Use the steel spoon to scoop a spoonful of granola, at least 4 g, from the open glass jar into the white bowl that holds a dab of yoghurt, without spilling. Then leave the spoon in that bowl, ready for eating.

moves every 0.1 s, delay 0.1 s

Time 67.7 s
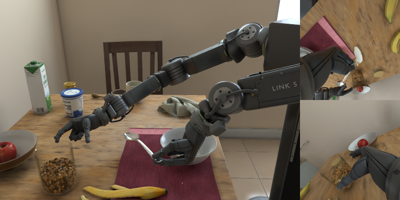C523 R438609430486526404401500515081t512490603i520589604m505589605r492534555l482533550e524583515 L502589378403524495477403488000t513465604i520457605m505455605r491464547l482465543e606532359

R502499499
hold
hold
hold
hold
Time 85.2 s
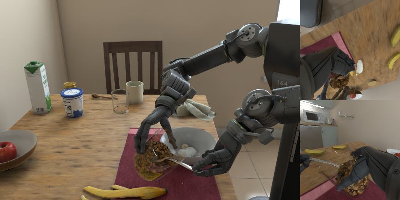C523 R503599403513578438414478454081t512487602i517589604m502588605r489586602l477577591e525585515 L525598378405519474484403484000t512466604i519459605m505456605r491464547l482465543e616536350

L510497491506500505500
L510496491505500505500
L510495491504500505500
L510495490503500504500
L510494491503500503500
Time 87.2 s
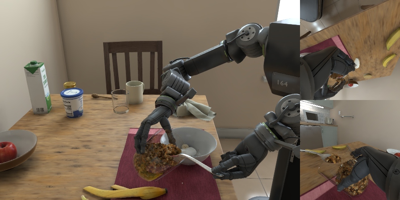C523 R503599403513578438414478454081t512487602i518589604m504588605r489587602l477577591e525585515 L533593369404512476494404473000t512466604i519460605m505456604r491464547l482465543e633538341

Rt502546500l500502499
hold
hold
hold
hold
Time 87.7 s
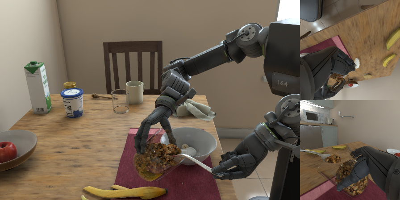C523 R503599403513578438414478454081t513487602i519589604m504588605r489586602l477577591e525585515 L533593369404512476494404473000t512466604i519460605m505456604r491464547l482465543e633538341

hold
hold
hold
hold
hold
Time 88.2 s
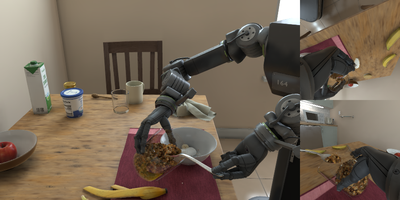C523 R503599403513578438414478454081t513487602i519589604m504588605r489586602l477578591e525585515 L533593369404512476494404473000t512466604i519460605m505456604r491464547l482465543e633538341

hold
hold
hold
Lt510463475
hold
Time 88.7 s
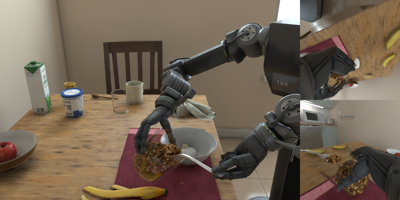C523 R503599403513578438414478454081t513487602i519589604m504588605r489586602l477578591e525585515 L533593369404512476494404473000t512466604i519460605m505456604r491464547l482465543e633538341

hold
hold
hold
hold
hold
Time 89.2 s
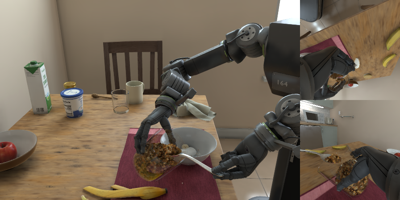C523 R503599403513578438414478454081t513487602i519589604m504588605r489587602l477578591e525585515 L533593369404512476494404473000t512466604i519460605m505456604r491464547l482465543e633538341

Rt502545500i498466501m500479499r501492501l499500500
hold
hold
Rt500545500l500502499
hold
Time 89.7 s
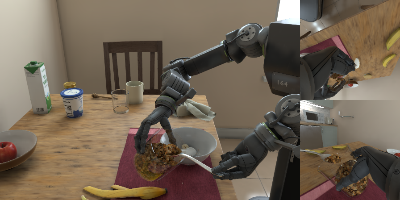C523 R503599403513578438414478454081t515487602i517589604m503588605r489586602l476577591e525585515 L533593369404512476494404473000t512466604i519460605m505456604r491464547l482465543e633538341

hold
Rt498539502i500471502m501483500r501494501l500503499
Rt497529503i501476503m501486500r501496501
Rt497519503i501481503m501489501r501497501l500501500 Lt511462474i494521486m498519487
Rt497512503i501485503m501491501r501498500
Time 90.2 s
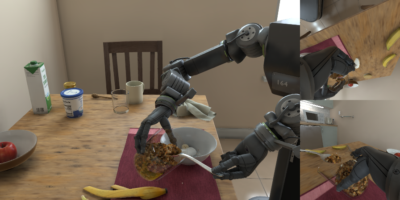C523 R503599403513578438414478454081t512486602i518588604m503587605r489586602l476579590e525585515 L533593369404512476494404473000t512466604i519460605m505456604r491464547l482465543e633538341

Rt499508502i500487503m500492501r500499500 L501499501499500500500
R502497501501500501500t500509502 L500499502496500500500
R501497501502500502500t501518504i500484503m500490501r500497501 L498498504491500499500
R501496501502500503500t502527504i500479503m500488500r500496501 L497498506487501498500
R501496500503500503500t502532504i500476503m500486500l500499500 L495499508485501497500
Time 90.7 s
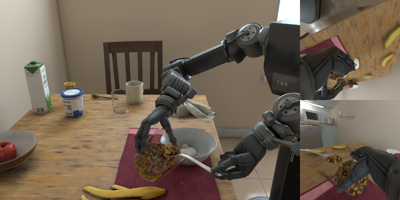C523 R503599403512578439414478454081t511485601i518588604m503587605r490585602l476578591e525584515 L532593369404512475493402479000t513466604i519459605m505456604r491464547l482465543e632537342

R502496500503500503500t501535503i500475502m500485500 L494500509486501497500
R502496500504500503500t501534503l500501500 L493501510488500497500e477490513
R502496501503500503500t501530503i500476502m501486500 L493502511492500497500e478493513
R502496501503500503500t500520503i500481503m501489500r500498500 L493502511495500498500
R502497501503500503500t499518503i500482503 L493503511497500498500
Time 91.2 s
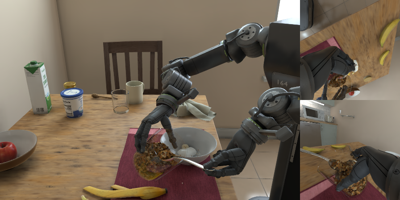C523 R503599403509581443415476453081t513487602i518588604m503587605r489585603l476579590e524584514 L529593373404512474489401496000t513466604i519459605m505456604r491464547l482465543e623534346

R502497500t499529503i500476503m500485500r500496501l501499500 L493504511498500499500
Rt500544501i500467502m500481500r500493501l501498501 L493504510498500499500
Rt500546500i500466502m500480500l500501500 L493504511498500499500
Rl500501500 L493504511
Rl500498501 L493504511499500499500
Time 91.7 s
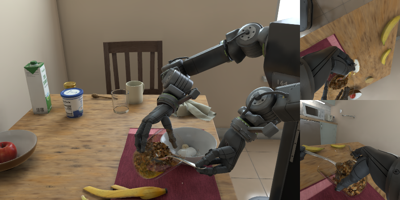C523 R503599403508583445415476452081t513487602i518588604m503587605r489585602l477578591e524584513 L525595377404513474486401499000t513466604i519459605m505456604r491464547l482465543e616534350

L493504510501500500500
Rm501481500l500499500 L494505508504500503500
Rt501539502i500472502m501484500r501495501l500502499 L496506507507500506500
Rt501529503i500477502m501487500r500496501 L498507504510500509500
Rt501519504i500482503m501489501r500498500 L501508501512500511500
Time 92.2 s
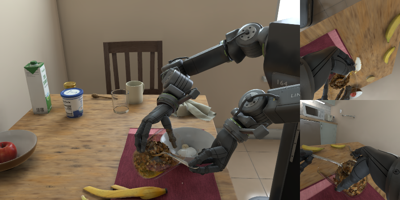C523 R503599403508583445415476452081t512486602i518587604m503587605r489585602l477575591e524584513 L522598381404511474489401495000t514466604i519459605m505457604r491464547l482465543e613537352

Rt501511502i500486502m500492500r500499500 L503508498513500512500
Rt501508502i500488502m500493500 L505508496513501512500
Rt501514503i500485503m500491500r500498500 L507507495513501512500
Rt500521504i500482503m501489500 L508506493512500511500
Rt500527504i500479503m501488500r500497501 L509504492510500510500
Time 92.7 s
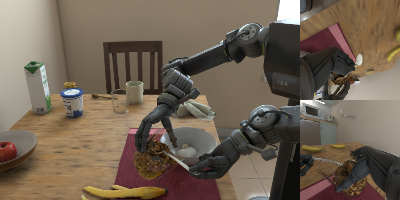C523 R503599403508583445415476452081t512485602i518587604m503586605r489585602l477576591e524584513 L523601380403500475505403477000t513466604i519459605m505457604r491464547l482465543e619548347

Rt500529504i500478503r500496501 L509502491509500508500t509462474i494521487m498517488
Rt500528504r500497501 L510500491507500507500
Rt500524504i500480503r500498500 L510498491506500506500
Rt500516504i500484503m500491501r500499500 L510497491505500505500
Rt500516503 L510495490504500504500
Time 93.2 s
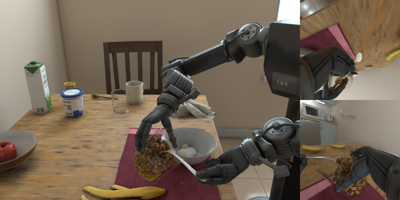C523 R503599403508583445415476452081t512486602i518587604m503586605r489584602l477576591e524584513 L526601376404493475515407467000t513466604i520459605m505457604r491464547l482465543e628556343

Rt500518504i500483503 L510494491
Rt500520504 L509492491
Rt500525504i500480503m501489500r500498500 L509491491
Rt501527504i500479503m501488500 L509491491
Rr500497500 L509491491
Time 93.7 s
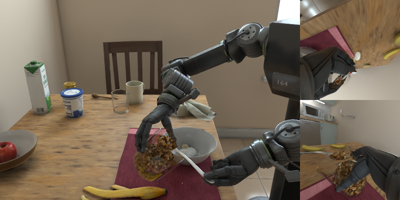C523 R503599403508583445415476452081t512486602i518587604m503586605r489584602l477577591e524584513 L530599372404491475518408464000t513466604i520459605m505457604r491464547l482465543e634557340

Rt500524504i500480503m500489500 L509491492499500499500
Rt500516503i500484502m500491500r500498500 L508491492
Rt500521504i500481503m500490500r500497501 L507493494
Rt500522504 L505495496
L503496498
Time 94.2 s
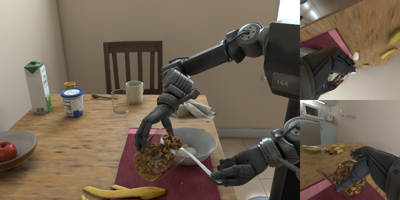C523 R503599403508583445415476452081t513486602i518587604m503586605r489584602l477577591e524584513 L533596369404492475517408465000t513466604i520459605m505457604r491464547l482465543e638553339

Rr501498500
hold
L502499500
hold
hold
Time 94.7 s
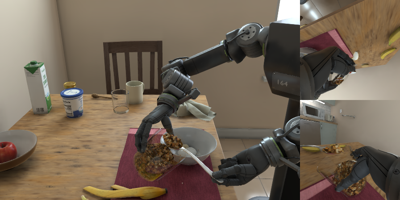C523 R503599403508583445415476452081t513486602i518587604m503586605r490584602l477577591e524584513 L533596369404492475517408465000t513466604i520459605m505457604r491464547l482465543e639552339

Lt509461473m498517489
hold
hold
R500498501
R499498502499500500500
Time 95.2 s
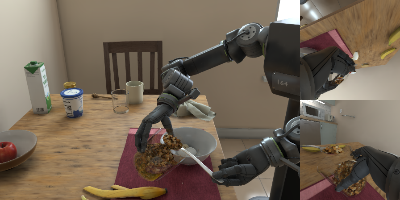C523 R503599403508583445415476452081t513486602i518587604m503586605r490584602l477577591e524584513 L533596369404492475517408465000t513466604i520459605m505456604r491464547l482465543e639552339

R495498505498502499500 L502498500
R491498507496503499500
R483499510494505497500 L504497500
R477500512492507496500 L504497500
R470500513490509495500 L505496501499501500500
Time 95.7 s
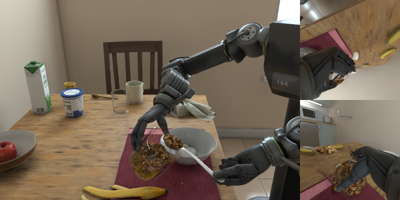C523 R499599405508580440413476457081t513486602i518587604m503586605r490584602l477577591e524583515 L534595369404492475517408465000t513466604i520459605m506456604r491464547l482465543e639552338

R466501513488511494500 L505497503
R461501512486512493500 L506498507499502500500i494520488
R459502511485513492500 L506500512499504500500
R458503510484514492500 L506502518499506500500
R457503510484514493500 L506504523499507501500
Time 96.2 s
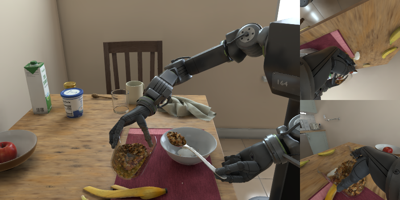C523 R483600409505567426405479475081t512486602i518587604m503586605r490584602l477577591e526585519 L535595371403492478515407466000t513466604i520459605m506456604r491464547l482465543e640551338

R456503509485513493500 L505506528499508501500
R455503509486513493500i500482503r499497501 L505508531499508501500
R453504508487512494500 L505509532499508500500
R451505508488511494500 L505510532499508500500
R449505507488510495500t503522504 L504511531499508500500
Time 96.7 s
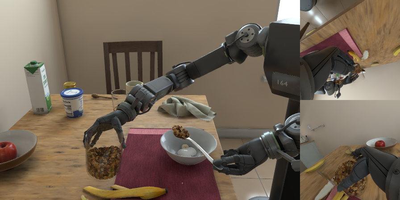C523 R464602411497550414401487496081t511486602i518588604m503587605r489585602l477577591e528590515 L537598383401491489512407466000t513466604i520459605m506456604r491464547l482465543e638554339

R448505507489509495500 L504512529499508500500
R450506506490509495500 L503513528498508500500
R454507505491508496500 L503514528498507500500
R461508504493507497500 L503515527498507501500
R469510504494505498500 L503515527498507501500
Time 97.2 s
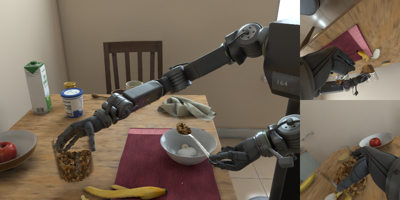C523 R442605414490538408401495509081t512486602i517588604m503587605r489585602l477577591e524588505 L537604396400492499508406467000t513466604i520459605m506456604r491464547l482465543e632559341

R478512503496504498500 L503514526498507500500
R484513502 L503514525498506500500
R490512501 L503512523498505500500
R493509502499502500500 L503511520498505500500
R496505502 L502508515
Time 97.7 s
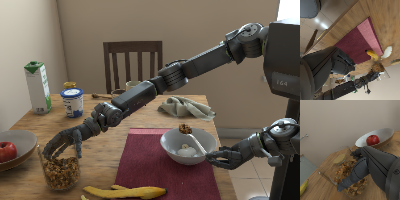C523 R433611414487534407401498513081t512486602i517588604m503587605r488585602l477577591e520582498 L537610406401492508505405469000t513466604i520459605m506456604r491464547l482465543e627564344

R499502502 L502505511499503500500
L502503507
hold
hold
hold
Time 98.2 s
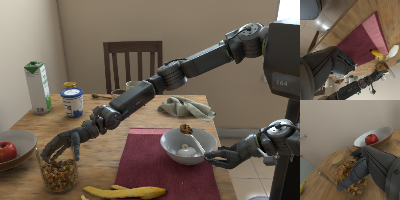C523 R432613415486533407401498514081t512486602i517588604m503587605r488585602l477577591e519581496 L537612410401492512504405470000t513466604i520459605m506456604r491464547l482465543e625566346

hold
hold
hold
hold
hold
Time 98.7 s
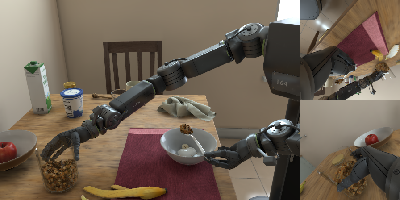C523 R432613415486533407401498514081t512486602i517588604m503587605r488585602l477577591e519581496 L537612410401492512504405470000t513466604i520459605m506456604r491464547l482465543e625566346

hold
hold
hold
hold
Lt509461472m498517490
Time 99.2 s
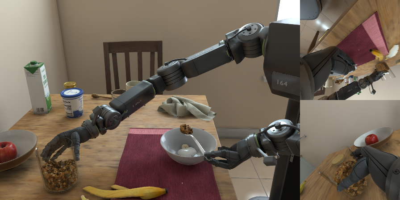C523 R432613415486533407401498514081t512486602i517588604m503587605r488585602l477577591e519581496 L537612410401492512504405470000t513466604i520459605m506456604r491464547l482465543e625566346

hold
Rt504523504i500482503r501497501
hold
hold
hold
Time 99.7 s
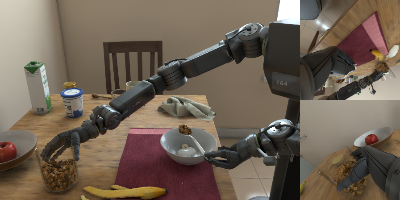C523 R432613415486533407401498514081t513486602i517588604m503587605r489585603l477577591e519581496 L537612410401492512504405470000t513466604i520459605m505456605r491464547l482465543e625566346

hold
hold
Rt501523504m501489501r501498500
hold
hold
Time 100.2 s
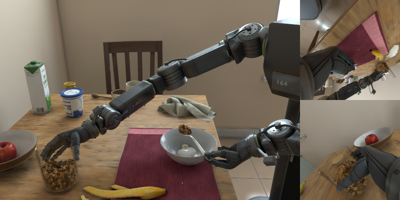C523 R432613415486533407401498514081t512486602i517588604m503587605r489585602l477577591e519581496 L537612410401492512504405470000t513466604i520459605m505456605r491464547l482465543e625566346

Rt503524504r500496501
Ri500481503m501488501l500501500
Rt504525504
Rt503525504m501488500 Li494520489m498518488
Rl500499500
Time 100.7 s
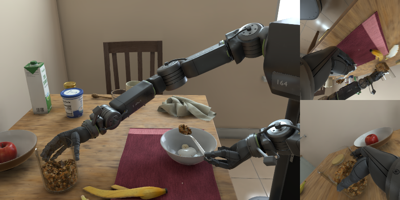C523 R432613415486533407401498514081t512486602i517588604m503587605r489585602l477578591e519581496 L537612410401492512504405470000t513466604i520458605m505456605r491464547l482465543e625566346

hold
Rl500501500
hold
Lt509462473i493522487
Rt502524504i500482503
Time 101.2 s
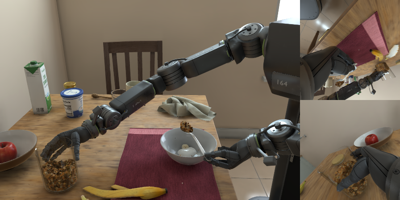C523 R432613415486533407401498514081t512486602i517588604m503587605r489585602l477578590e519581496 L537612410401492512504405470000t513465604i520458606m505456605r491464547l482465543e625566346

hold
Rt502523504r500497501l500499500 L502499500499500500500
R503497500 L502498500498500500500
R503498500499500500500 L501496500494500500500
R503499500498500500500 L501493501489500499500
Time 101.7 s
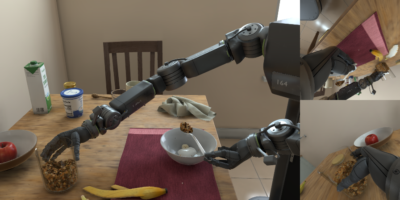C523 R432613415486533407401498514081t512486602i517588604m503587605r489585603l477577591e519580496 L538612410401492512504404472000t513465604i520458605m505456605r491464547l482465543e624566346

R503500501497500500500 L501491501484500498500
R502500501497500500500 L501489501480501498500
R502500501496500499500 L501489501478501499500
R502500501 L500489501478502501500
R503500501497500499500 L500491501479503505500
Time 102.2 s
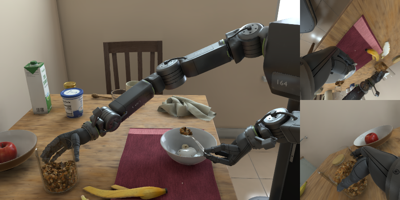C523 R432614415486530406401500514081t512486602i517588604m503587605r489585603l477577590e518579495 L537609410401498514502400496000t513465604i520458605m505456605r491464547l482465543e617557348

R503499501497500500500 L499492502480505509500e486491510
R503499500 L498494502481507512500e490498508
L498495502482508514500e492501507
L498495502482508515500e495504504
R503499500t502518504i500486503m501491501r500498500l500501500 L498495502483509515500
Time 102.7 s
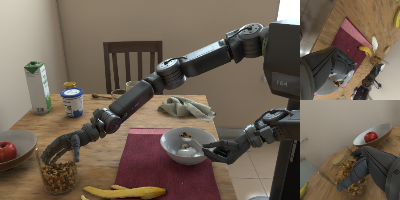C523 R431615415486527405401501514081t512486602i517588604m503587605r489585603l477577590e518578494 L536606411403490524516404524000t513465604i520458605m505456605r491464547l482465543e612553352

Rt501507502i500495501m500497500r500499500 L497496502484510516500
Rt499500500i500501500m500501500r500501500 L497496502486511517500
Rt500499499i500501500m500501500r500501500 L497496502488512517500
Rt500499499i500501500m500502500r500502500l500501499 L497497501489513517500
R502499500t501499499i500502500m500502500r500503500l500502499 L497496501489514517500e513517493
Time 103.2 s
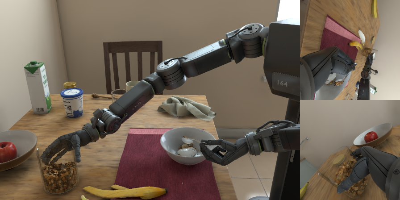C523 R432615415486527405401501514081t511484601i518589604m503588605r489586602l477578590e518578494 L535604413412475542542418539000t513465604i520458605m505456605r491464547l482465543e612556352

Rt501497498i500503499m500504499r500504499l500504498 L497496501489514518500e519526491
Rt501493496i500509494m500509495r500510495l500508496 L497496501490514518500
Rt502489493i500513491m500514491r501513492l500517489 L497497500490514518500
R503498502t499492494i500513491m500512492l499519486 L497497500490514518500
R503498504t499500499i500501498m500501499r500503499l500508494 L497496501489514517500
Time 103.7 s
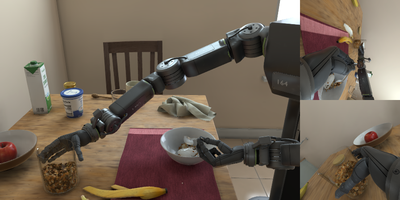C523 R432615415486527405401501514081t513474595i518600599m503600599r489599596l477592583e518578493 L533602414431464562568438539000t514465604i520458605m505456605r491464547l482465543e617564350

R505496509t499501500i500502497m500502498r500505497l499505495 L496495501489514517500
R507494514499499500500t501499498i500504497m500504497r500506495l499504495 L496494501490513517500
R510490523499498500500t501494494i500509493m500509493r500508494l498506493 L497495502491512516500
R513486530498497501500r500507495l498505494 L498496502492511513500e499507503
R517481535498496501500 L499497501494508508500e501506501
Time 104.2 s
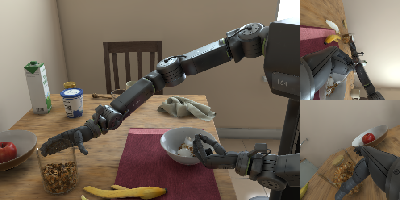C523 R433613420487526404401501513081t513470591i518608591m503608593r489608590l475603572e518578499 L532600415453460579587462532000t514465604i520458605m505456605r491464547l482465543e617566350

R521476537497495502500i500501499r500502498 L500498499497504503500t508463474
R525472537497494503500 L501500498501498496500
R527468535496494504500 L503502497504494491500
R527469531496494504500 L504503497506491485500
R524471525496494504500 L504504496506489482500
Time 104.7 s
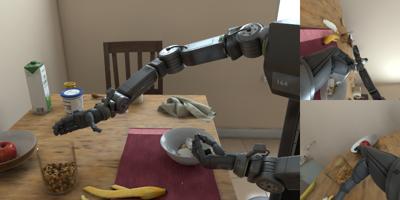C523 R441603435493522403400498507081t513469589i518610590m503611591r489611588l474605570e521572519 L531600415453462580586461532000t514465604i520458605m505456604r491464547l482465543e619568350

R519479517 L504505495507488481500e503489495
R512486510498497502500 L504505496507488480500
R507493505 L504505496508488480500
L504505496508488480500
L504504496508488480500
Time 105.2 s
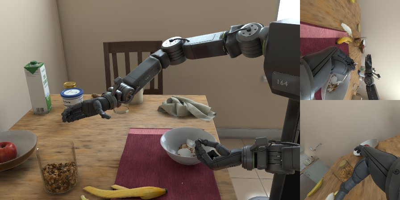C523 R446597441497519402400495502081t513469589i518610590m503611591r489611588l474605570e524565529 L532603412432470567566436539000t514465604i520458605m505456605r491464547l482465543e620564348

L504504496508488480500
L504504496507487480500
L504504496507487480500
L503504496507488480500
L503504496508488480500
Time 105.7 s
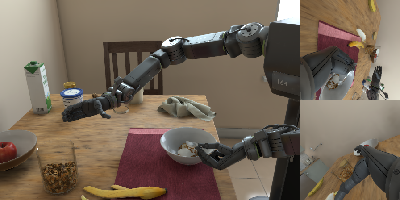C523 R446596441497519402400495502081t513469589i518610590m503611591r489611588l474605570e524565529 L532605410415486550538416540000t514465604i520458605m505456605r491464547l482465543e616555349

L503504496507489482500
L502505497506490483500
L501506497505492486500
L501507498505493487500t507463474m498517489
L501507498504494489500
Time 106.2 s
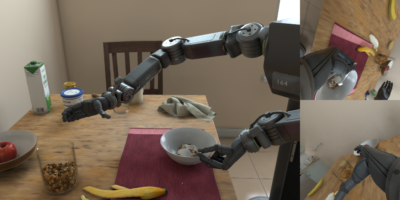C523 R446596441497519402400495502081t513469589i518610590m503611591r489611588l474605570e524565529 L533608408407503537511407535000t514465604i520458605m505456605r491464547l482465543e612546352

L501508499504495490500
L501507499503496491500
L500506499503497493500e495497505
L501504499502498495500e498502502
L501503500502499497500e500506500
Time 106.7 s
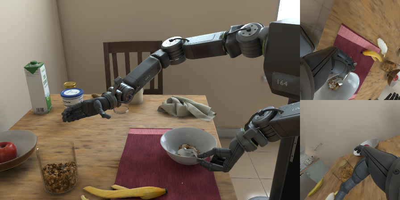C523 R446596441497519402400495502081t513469589i518610590m503611591r489611588l474605570e524565529 L532612407406514531496405530000t514465604i520458605m505456605r491464547l482465543e609542354

L501501500501499498500
L501500500
R502498500
hold
hold
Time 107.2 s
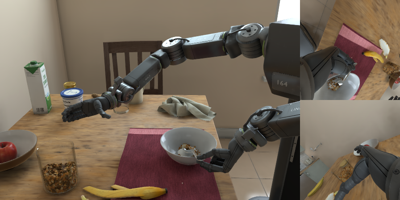C523 R446596441497519402400495502081t513469589i518610590m503611591r489611588l474605570e524565530 L532613407406516530493405529000t514465604i520458605m505456605r491464547l482465543e609543354

hold
hold
hold
R502499499
hold
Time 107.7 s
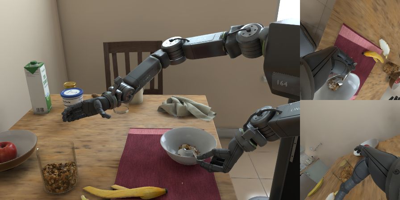C523 R446596441497519402400495502081t513469589i518610590m503611591r489611588l474605570e524565530 L532613407406516530493405529000t514465604i520458605m505456605r491464547l482465543e609543354

hold
hold
hold
hold
hold
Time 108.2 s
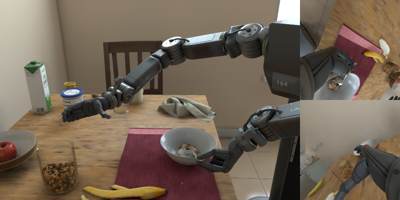C523 R447596441497519402400495502081t513469589i518610590m503611591r489611588l474605570e524565530 L532613407406516530493405529000t514465604i520458605m505456605r491464547l482465543e609543354

hold
hold
hold
hold
hold
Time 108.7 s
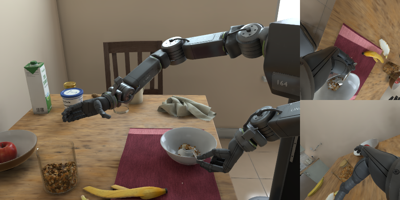C523 R447596441497519402400495502081t513469589i518610590m503611591r489611588l474605570e524565530 L532613407406516530493405529000t514465604i520458605m505456605r491464547l482465543e609543354

hold
hold
hold
hold
hold
